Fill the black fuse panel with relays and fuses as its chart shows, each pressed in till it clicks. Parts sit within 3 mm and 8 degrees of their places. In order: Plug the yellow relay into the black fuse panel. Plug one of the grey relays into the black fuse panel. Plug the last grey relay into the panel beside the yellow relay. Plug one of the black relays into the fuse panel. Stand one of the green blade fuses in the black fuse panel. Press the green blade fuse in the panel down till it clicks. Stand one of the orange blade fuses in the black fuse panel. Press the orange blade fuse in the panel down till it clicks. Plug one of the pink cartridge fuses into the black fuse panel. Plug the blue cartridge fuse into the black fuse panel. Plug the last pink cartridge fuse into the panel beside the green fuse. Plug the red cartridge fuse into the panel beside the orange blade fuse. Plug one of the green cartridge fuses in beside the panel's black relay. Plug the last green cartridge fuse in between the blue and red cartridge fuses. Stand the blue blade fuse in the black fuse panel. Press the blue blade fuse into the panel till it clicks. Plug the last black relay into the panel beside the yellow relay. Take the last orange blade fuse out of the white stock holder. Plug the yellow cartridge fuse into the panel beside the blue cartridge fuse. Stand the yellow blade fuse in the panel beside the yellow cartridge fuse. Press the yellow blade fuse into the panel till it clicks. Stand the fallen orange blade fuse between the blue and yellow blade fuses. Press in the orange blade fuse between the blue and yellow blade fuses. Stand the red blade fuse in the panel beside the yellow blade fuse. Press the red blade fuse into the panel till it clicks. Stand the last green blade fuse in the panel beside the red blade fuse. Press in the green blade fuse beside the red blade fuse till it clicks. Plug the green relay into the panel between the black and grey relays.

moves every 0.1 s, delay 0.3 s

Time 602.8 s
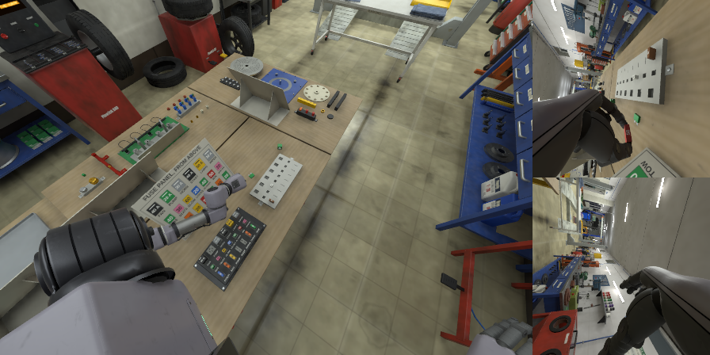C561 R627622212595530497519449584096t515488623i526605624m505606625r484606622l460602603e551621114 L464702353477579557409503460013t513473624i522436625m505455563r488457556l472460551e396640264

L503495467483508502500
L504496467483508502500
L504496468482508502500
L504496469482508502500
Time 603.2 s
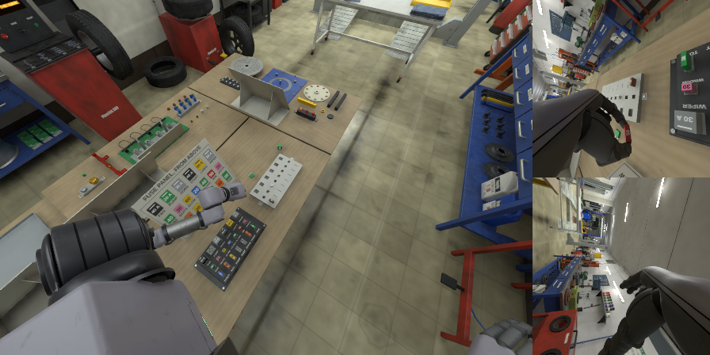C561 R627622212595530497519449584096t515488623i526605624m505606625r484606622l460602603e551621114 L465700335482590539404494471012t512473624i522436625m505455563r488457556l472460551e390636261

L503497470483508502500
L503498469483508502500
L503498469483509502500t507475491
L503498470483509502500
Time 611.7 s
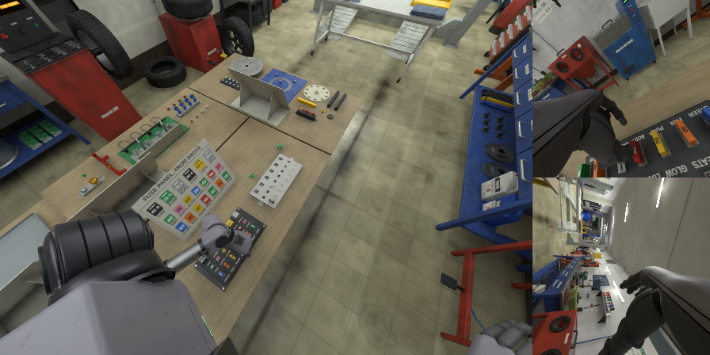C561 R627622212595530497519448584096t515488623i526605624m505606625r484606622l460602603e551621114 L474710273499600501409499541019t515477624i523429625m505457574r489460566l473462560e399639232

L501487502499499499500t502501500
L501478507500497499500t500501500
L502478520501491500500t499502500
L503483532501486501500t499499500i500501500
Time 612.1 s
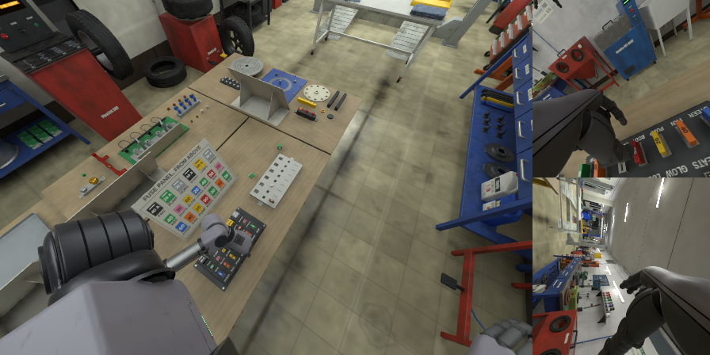C561 R627622212595530497519449584096t515488623i526605624m505606625r484606622l460602603e551621114 L474710274499600500409499541019t515476624i523429625m505457574r489460566l473462560e398638233

L505491539501483501500t499496500i499505500
L505496542501481500500
L504501543501481500500t500496500i500505500
L503503544502482500500t500496500i499505500
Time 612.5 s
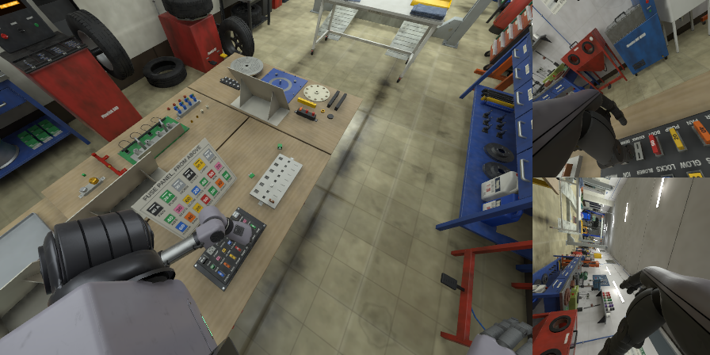C561 R627622212595530497519448584096t515488623i526605624m505606625r484606622l460602603e551621114 L475701283499600501404499527019t515477624i523430625m505457574r489460566l473462560e394637239

L503505543502482500500t500496500i499505500
L502506544501481500500t500496500i499505500
L502506545501481500500t500496500i499505500
L501506545502482499500t500496500i499505500
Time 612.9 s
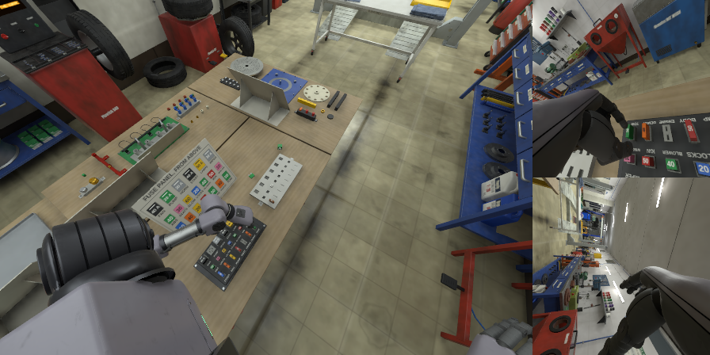C561 R627622212595530497519448584096t515488623i526605624m505606625r484606622l460602603e551621114 L477701299498600501400498504011t515472624i522436626m505457574r489460566l473462560e391637253

L501507544502482499500t500496500i500504500
L501507544501482499500t500496500i500503500
L501507544501481499500t500499500
L500507545501481498500t500494498i499508497m500500499r500500499l500500499
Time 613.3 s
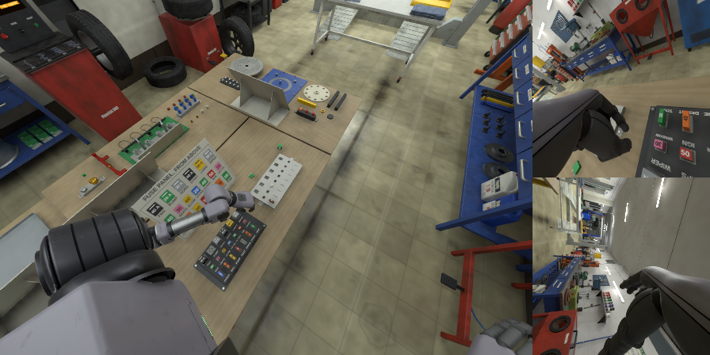C561 R627622212595530497519448584096t515488623i526605624m505606625r484606622l460602603e551621114 L478704320499600502403499474002t515467624i521443626m505457574r489460566l473462560e393638264

L500507544501482498500t500499500i500500499m500500501r500501500l500501500
L500507545501482499500t500499500i500501500m500500501r500501500
L500506545501481499500t501494498i500505498m500500498r500500499l500500499
L499506544501481498500t502487495i499513494m500500497r500500497l500500497
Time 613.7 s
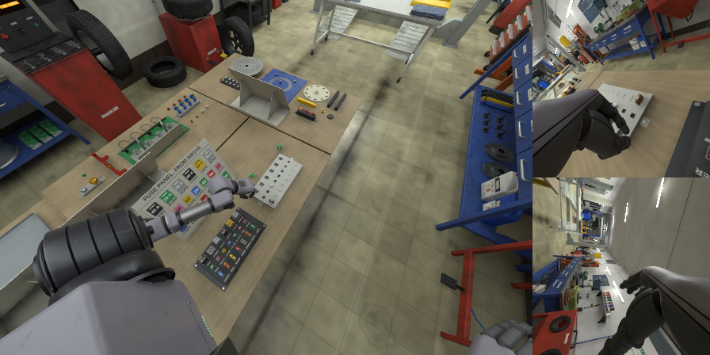C561 R627622212595530497519448584096t515488623i526605624m505606625r484606622l460602603e551621114 L479706336500600502412501452000t515463624i521447625m505457574r489460566l473462559e398640272

L498507544501482498500t500501501i500496501m500500501r500499501l500499500
L499507544502482498500m500500502r500500502
L499506542502482498500l500500502
L499505539501483499500
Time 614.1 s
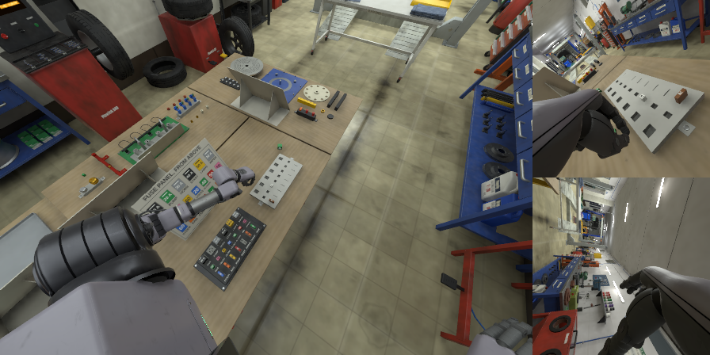C561 R627622212595530497519448584096t515488623i526605624m505606625r484606622l460602603e551621114 L479709357503600502430504429000t515459623i521450623m505457572r489460564l473463558e406642279

L498504531500486499500
L499504522501490499500
L499503511501495500500
hold
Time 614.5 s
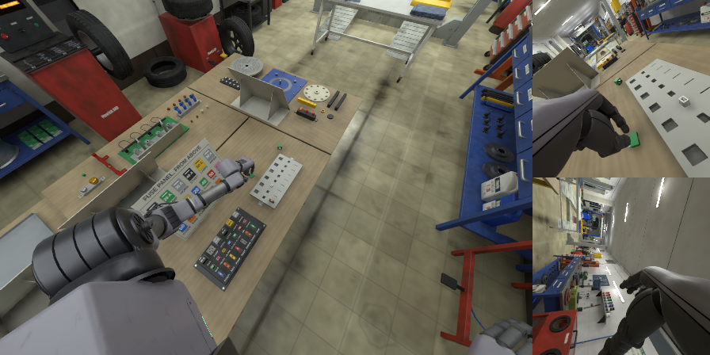C561 R627622212595530497519448584096t515488623i526605624m505606625r484606622l460602603e551621114 L478711375505600504450506414000t515462624i521445625m505457574r489460566l473463560e416644287

hold
L500501499
hold
hold
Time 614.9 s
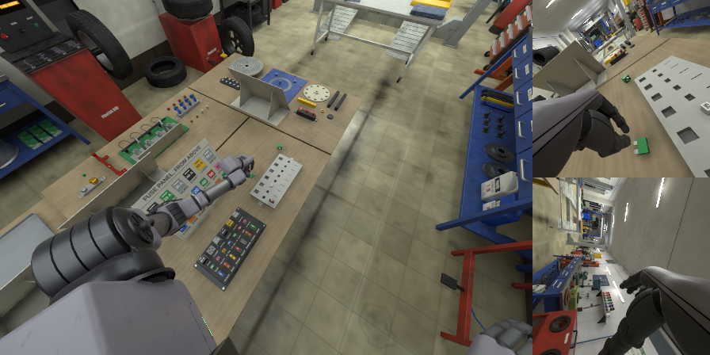C561 R627622212595530497519448584096t515488623i526605624m505606625r484606622l460602603e551621114 L478711379506600505455507411000t515462624i521445625m505457574r489460566l473463560e420644289

hold
L500509499
L499518499
L500523499
L500522500
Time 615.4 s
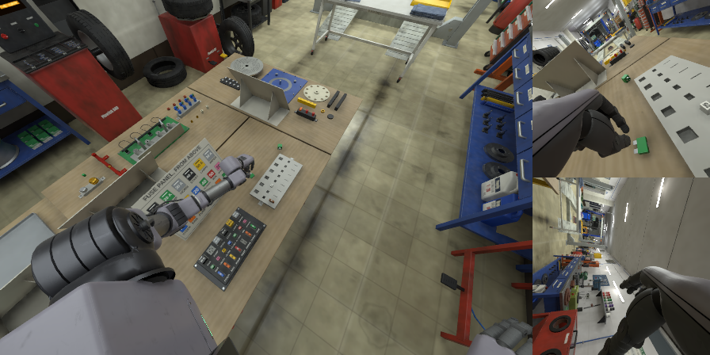C561 R627622212595530497519448584096t515488623i526605624m505606625r484606622l460602603e551621114 L478711379505600505455507411000t515462624i521445625m505457574r489460566l473463560e420644289

L500519500
L500515500
L500510500
L499506499
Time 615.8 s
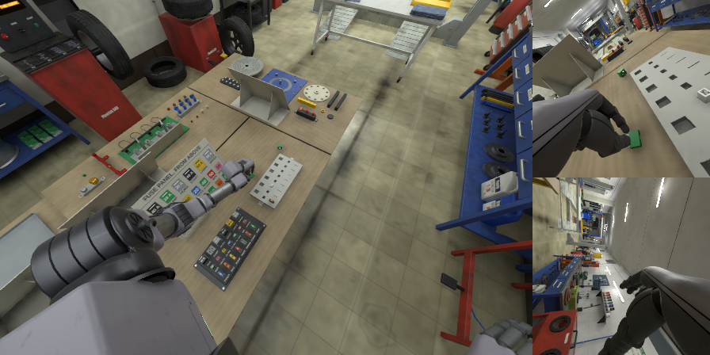C561 R627622212595530497519448584096t515488623i526605624m505606625r484606622l460602603e551621114 L478720379505600505455507411000t515462624i521445625m505457574r489460566l473463560e425646289

L495503493
L491503488
L492503489
hold
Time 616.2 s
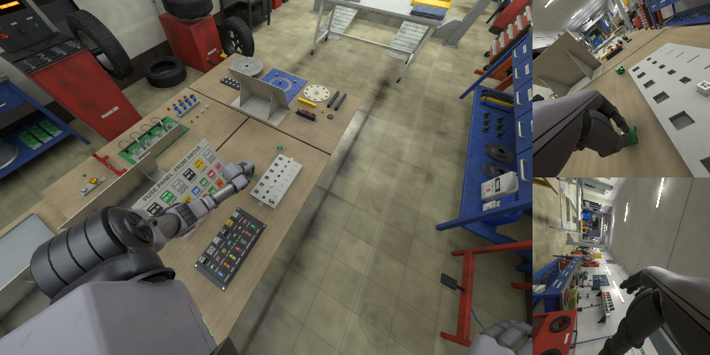C561 R627622212595530497519448584096t515488623i526605624m505606625r484606622l460602603e551621114 L478724379505600505455507411000t515461624i521445625m505457574r489460566l473463560e428646289

hold
hold
L500499500
L501495501
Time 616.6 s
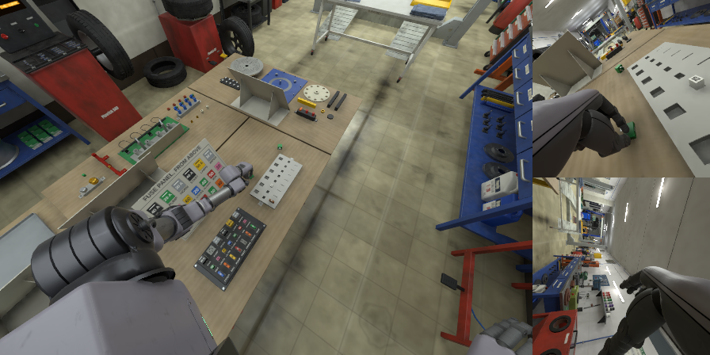C561 R627622212595530497519448584096t515488623i526605624m505606625r484606622l460602603e551621114 L476724376505600506455507411000t515462624i521445625m505457574r489460566l473463560e425646286

L501487501
L501478501
L500469501
L500462501t500503500i500498500
L500457501t500506500i501495500
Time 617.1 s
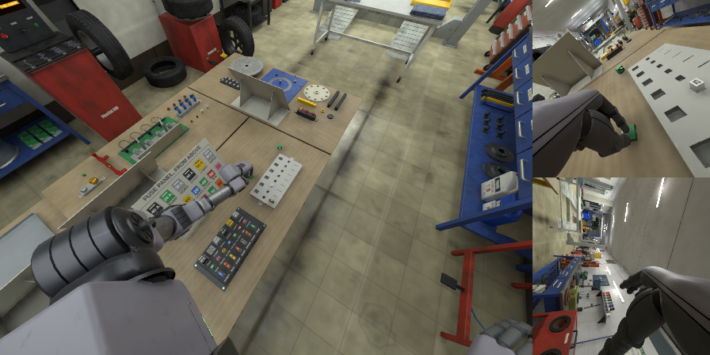C561 R627622212595530497519448584096t515488623i526605624m505606625r484606622l460602603e551621114 L476722376505600505455507411000t515462624i521445625m505457574r489460566l473463560e423646287

L500454500t500509500i501492500
L500453500t500510500i501490500
L500454500t500511500i501489500
L500460500t500510500i501490500
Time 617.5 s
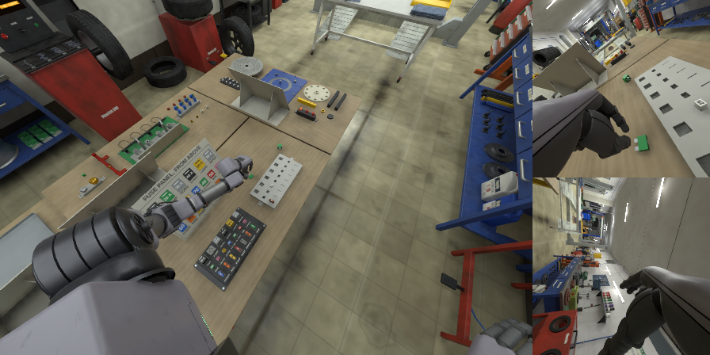C561 R627622212595530497519448584096t515488623i526605624m505606625r484606622l460602603e551621114 L476707376505600506455507411000t515464624i521443625m505457574r489460566l473463560e415643288

L500468500
L501480499t500503500
hold
hold
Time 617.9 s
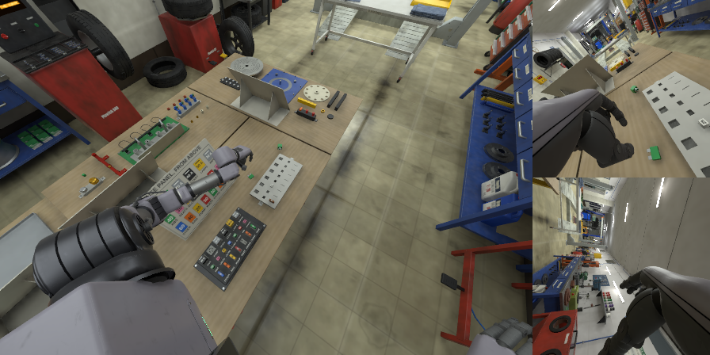C561 R627622212595530497519448584096t515488623i526605624m505606625r484606622l460602603e551621114 L476688376505600506455507411019t515477624i523429625m505457574r489460566l473463560e405636293

hold
hold
hold
B502501497
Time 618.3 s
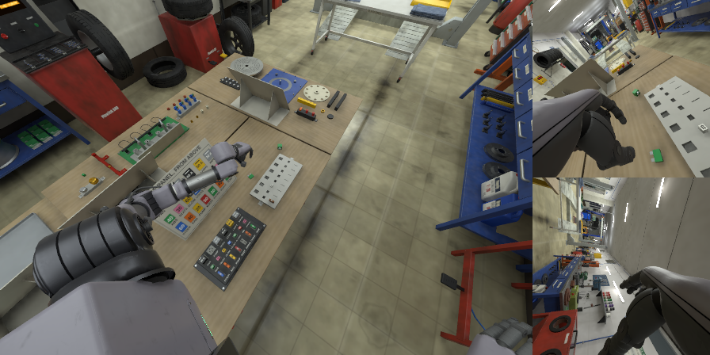C561 R627622212595530497519449584096t515488623i526605624m505606625r484606622l460602603e551621114 L476683376505600505455507411024t515480624i523427625m505457574r489460566l473463560e402633295

B506501488
L500500501 B511502474
B517502460
B523502449
B527502440
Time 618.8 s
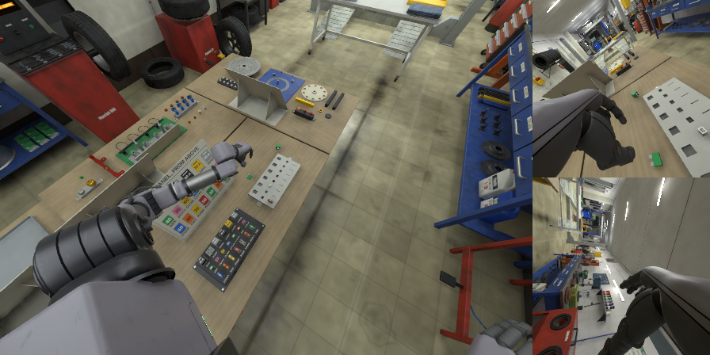C561 R627622211595530496520449583096t515488623i526605624m505606625r484606622l460602603e551621114 L478683376505600505454507411024t515480624i523427625m505457574r489460566l473463560e402633296

B530503431
B532503426
B534503423
B534503423
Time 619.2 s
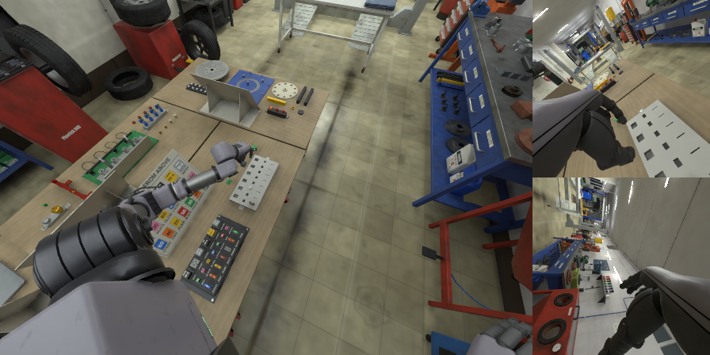C561 R627623214595530496520448583096t515488623i526605624m505606625r484606622l460602603e551622118 L477684379505600505454507411024t515480624i523427625m505457574r489460566l473463560e400634297

B533503425
B531502429
B528502436
B523502447
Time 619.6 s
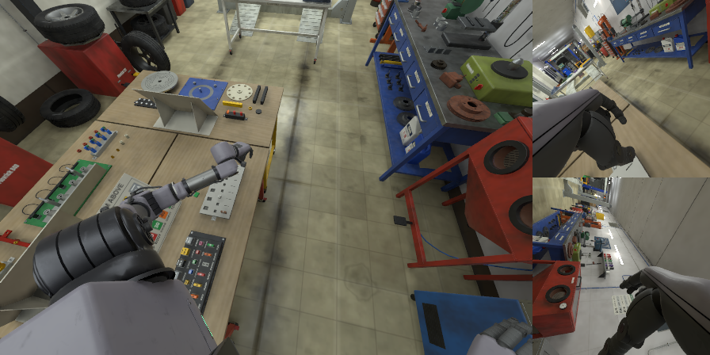C561 R630623213595530494521448583096t515488623i526605624m505606625r484606622l460602603e553622118 L484684380505600505453507412024t515480624i523427625m505457574r489460566l473463560e404635299

B518502459
B512502472
B507501485
hold
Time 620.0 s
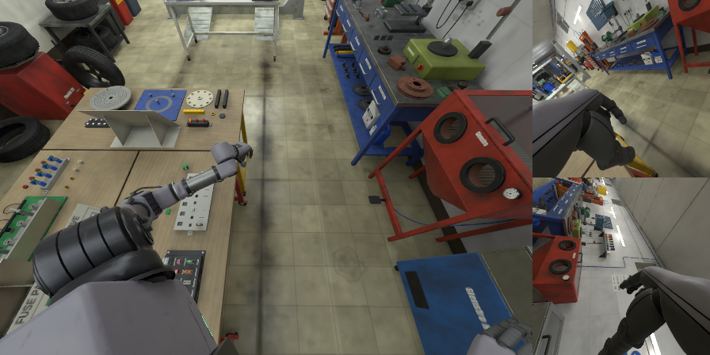C561 R629624215595530496520448583096t515488623i526605624m505606625r484606622l460602603e554622117 L480685379505600505455507411024t515480624i523427625m505457574r489460566l473463560e403635297

hold
hold
hold
hold
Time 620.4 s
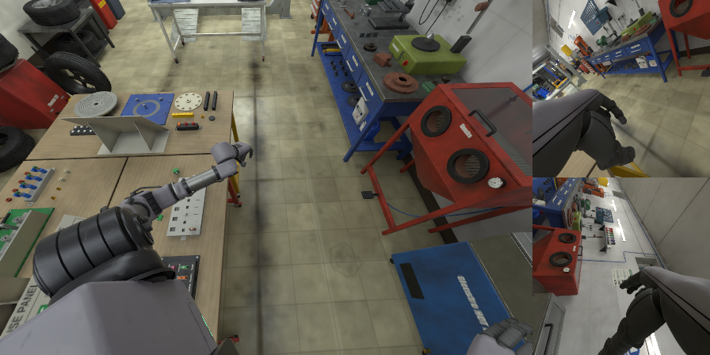C561 R626625215595530498518448584096t515488623i526605624m505606625r484606622l460602603e552624116 L473686377505600505456507410024t515480624i523427625m505457574r489460566l473463560e401636296

L489504494501499503500
L477508487502497507500
L465513479503495510500
L459515475504494512500
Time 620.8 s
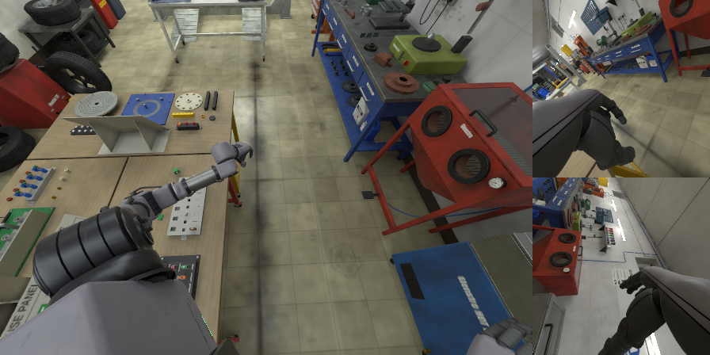C561 R626625215595530498518448584096t515488623i526605624m505606625r484606622l460602603e552624116 L473686377505600506456507410024t515480624i523427625m505457574r489460566l473463560e401636296

L455517473505494513500
L455516474505494513500
L454516474504494513500
L453515473504494512500
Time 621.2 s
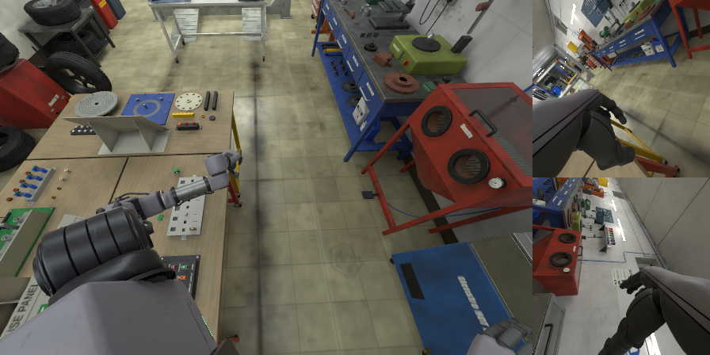C561 R626625215595530498518448584096t515488623i526605624m505606625r484606622l460602603e552624116 L457691368489599510462505408024t515480624i523427625m505457574r489460566l473463560e392633290

L453515472504494512500
L453515473504494512500
L453515473505494512500
L453514473505494512500
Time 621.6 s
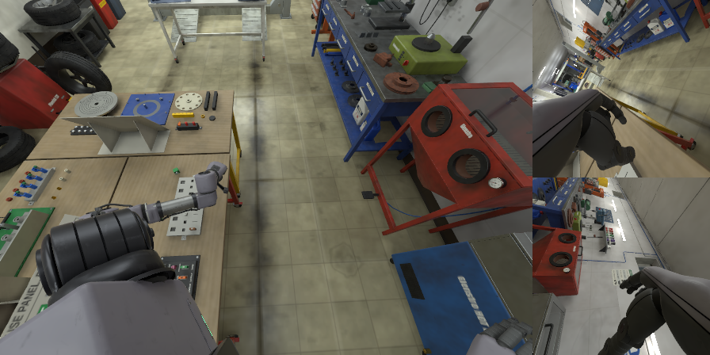C561 R626625215595530498518448584096t515488623i526605624m505606625r484606622l460602603e552624116 L440697358473595515468505405024t515480624i523427625m505457574r489460566l473463560e383630280

L453514473504494512500
L453514473504494512500
L453513473504494512500
L452513472504494512500
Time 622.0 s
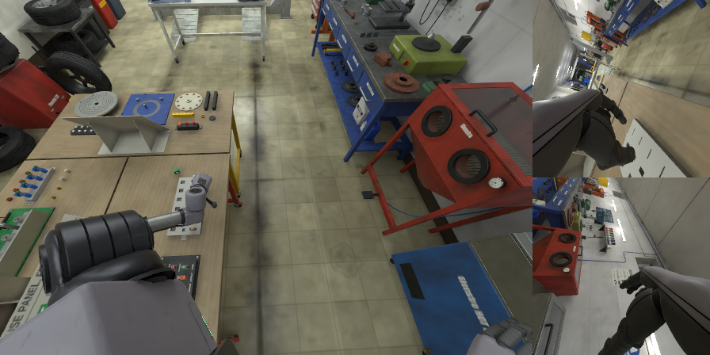C561 R626625215595530498518449584096t515488623i526605624m505606625r484606622l460602603e552624116 L417703345454587518477508403024t515480624i523427625m505457574r489460566l473463560e377627268

L453513472504495511500
L452513472504495511500
L453512472504495511500
L453512472504494512500
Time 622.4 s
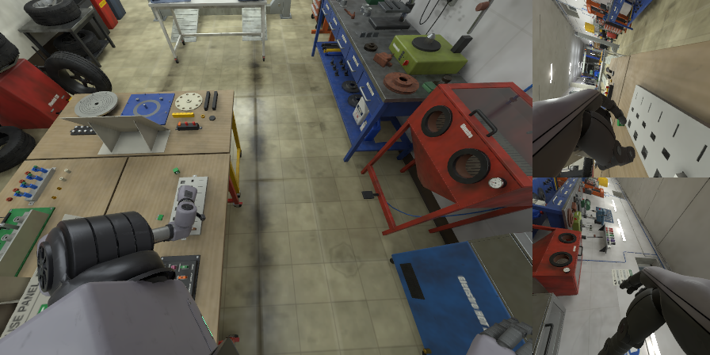C561 R626625215595530498518448584096t515488623i526605624m505606625r484606622l460602603e552624116 L396708334438576518484510402024t515480624i523427625m505457574r489460566l473463560e374625258

L454512473504495511500
L457511475504495510500
L464508479503496508500
L475506485502497506500
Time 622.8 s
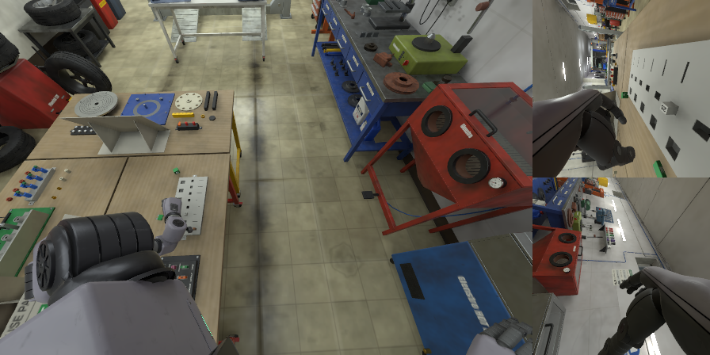C561 R626625215595530498518449584096t515488623i526605624m505606625r484606622l460602603e552624116 L376713322425564517489514402024t515480624i523427625m505457574r489460566l473463560e373624250

L487503492
hold
hold
hold
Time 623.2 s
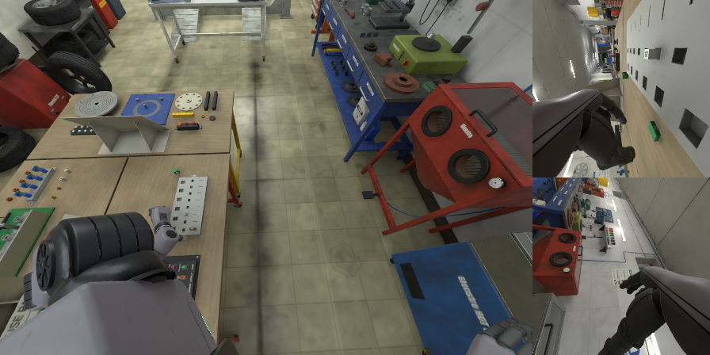C561 R626625215595530498518449584096t515488623i526605624m505606625r484606622l460602603e552624116 L362716313418555516492517402024t515480624i523427625m505457574r489460566l473463560e375625245

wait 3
L499509505499500501500
L499518508498499501500
L500522506
L500521502
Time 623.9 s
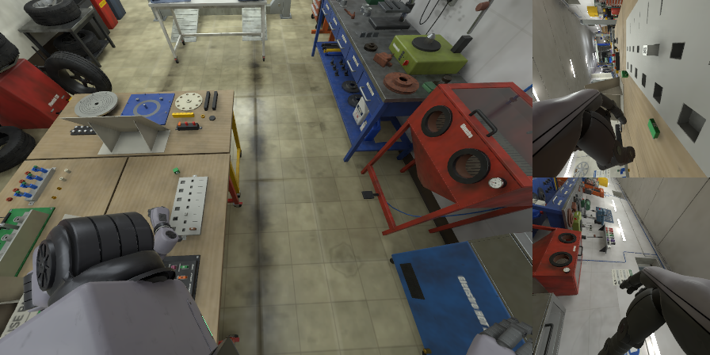C561 R626625215595530498518448584096t515488623i526605624m505606625r484606622l460602603e552624116 L362716313418555516492517402024t515480624i523427625m505457574r489460566l473463560e375625245

L499519499
L500515500
L500510500
L500506500
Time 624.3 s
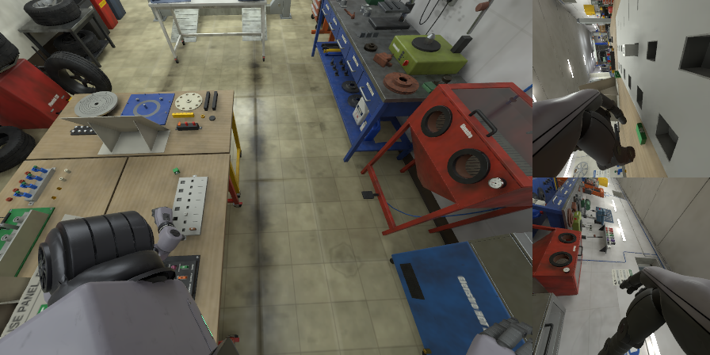C561 R626625215595530498518449584096t515488623i526605624m505606625r484606622l460602603e552624116 L362724315417554514493515401024t515480624i523427625m505457574r489460566l473463560e380631247

hold
hold
hold
Lt502500500
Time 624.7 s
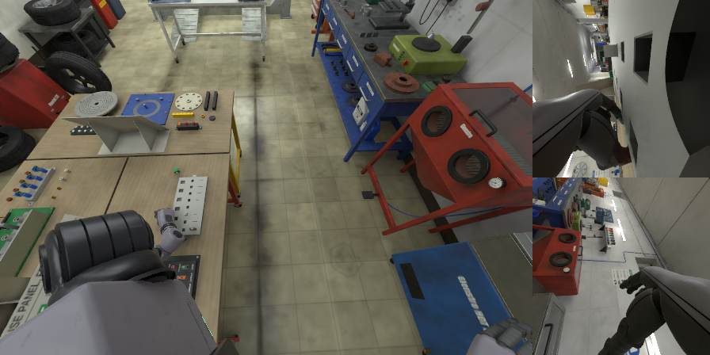C561 R626625215595530498518448584096t515488623i526605624m505606625r484606622l460602603e552624116 L362729316417554514493515401024t514480624i523427625m505457574r489460566l473463560e384635248

L499501500
hold
Lt503501500
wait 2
Lt502497501i500502501
Lt502496500i500504500
Li500505500
Lt501495500i499506500
hold
Lt501496500i500506499
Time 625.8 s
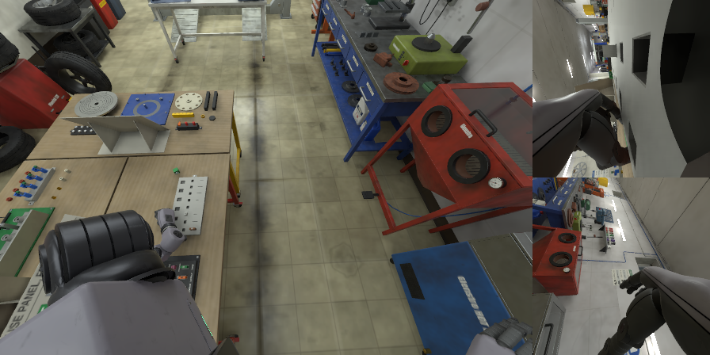C561 R626625215595530498518448584096t515488623i526605624m505606625r484606622l460602603e552624116 L362729316417554514493515401023t514479624i523427626m505457574r489460566l473463560e384635248

Lt500496500i499508499
Lt500496500
Lt501499500i500503499
Lt501495499i499506498m500500499r500500499l500500499
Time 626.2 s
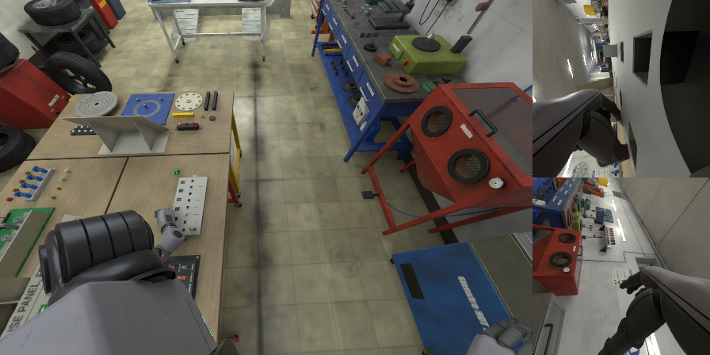C561 R626625215595530498518448584096t515488623i526605624m505606625r484606622l460602603e552624116 L362729316417554514493515401016t514475624i522431626m505457574r489460566l473463560e384635248

Lt501491498i499511497m500500497r500500497l500500497
Lt501489497i499512496
L500500498t502489497i499513496m500500497r500500497l500500497
L500497498m500500497r500500497l500500498
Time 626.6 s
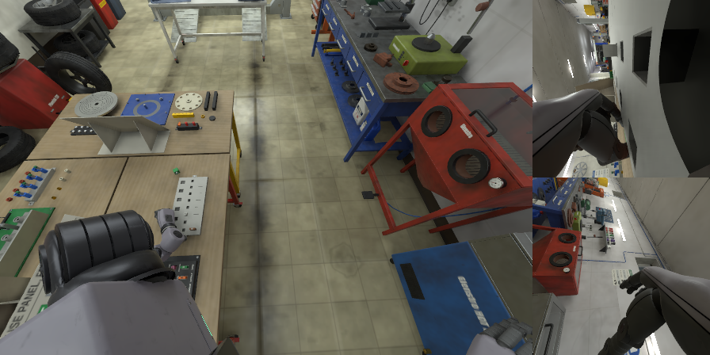C561 R626625215595530498518448584096t515488623i526605624m505606625r484606622l460602603e552624116 L362729316417554514493515401014t514474625i522433626m505457574r489460566l473463560e384635248

L500489499t502491498i499511498m500500497r500500497l500500498
L500479501t502494499i500507499m500500497r500500497l500500498
L502471501499501499500t502495499i500506499m500500497r500499498l500499498
L507466500497502498500
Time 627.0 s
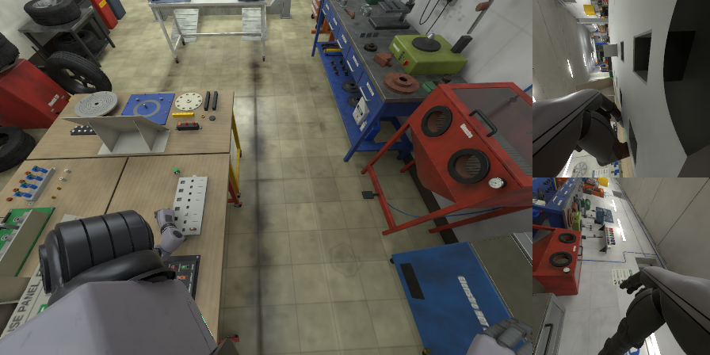C561 R626625215595530498518448584096t515488623i526605624m505606625r484606622l460602603e552624116 L362729315417555514493515401012t514472624i522434625m505456571r489460563l473463556e384634248

L516470499493503496500t501494499r500498499l500499499
L529478499489505494500t501493499i499508498m500499499l500499500
L536488498486507493500t501491498i499509497r500499499l500499499
L538494498485508492500t501494499i500506499
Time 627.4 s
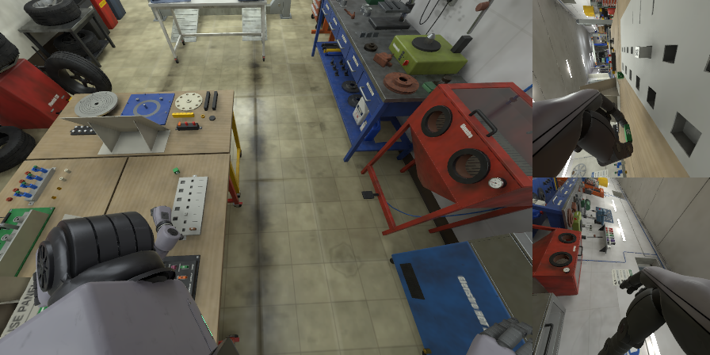C561 R626625215595530498518448584096t515488623i526605624m505606625r484606622l460602603e552624116 L363717315419556514492513401013t515473624i522434626m505456566r489459559l473462553e375625247

L538498497485508491500l500500501
L538500498485508490500m500500501r500500501l500500501
L538500497485509490500
L536500496486509490500t501493499i499507498
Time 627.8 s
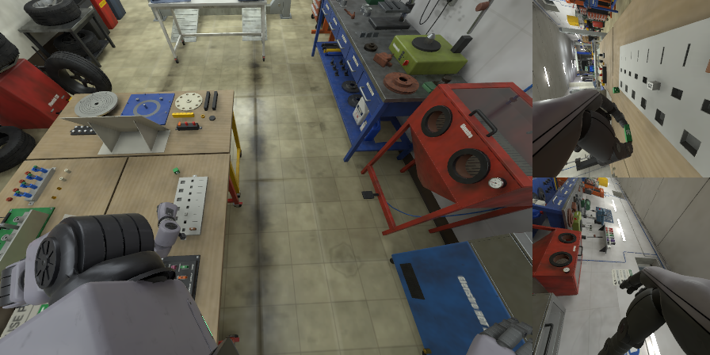C561 R626625215595530498518448584096t515488623i526605624m505606625r484606622l460602603e552624116 L377711314426567509483495401014t514473624i522434626m505456565r488458558l472461552e369617247

L535500495486509489500t501492498i499508497m500500499r500500499
L534500496486508489500t501491498i499509497m500500498l500500499
L533499496486509489500t502489497i499510497r500499498l500499498
L532499495487509489500i499511497m500500498
